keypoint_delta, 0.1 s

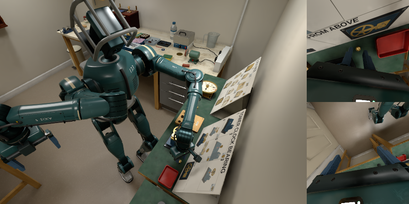R -420 519 265, 0 100 0, 72 0 69, 110. L 114 783 370, 0 100 0, -89 0 -46, 31. Base. Camera 1671, -2 71 71, 100 3 0

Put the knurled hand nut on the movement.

L500513501 B500500500
